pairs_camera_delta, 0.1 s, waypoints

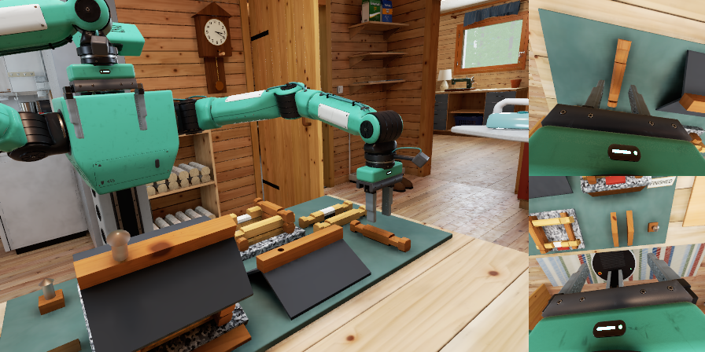R -305 -97 644, 8 96 26, -77 22 -60, 110. L 277 91 772, 8 96 26, -82 21 -53, 46. Camera 1151, -8 -96 -26

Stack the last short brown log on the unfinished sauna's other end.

R: position x=+0 y=+0 z=+0 | L: position x=+1 y=+3 z=+1 rotation rx=-0.5 ry=+0.0 rz=+0.2
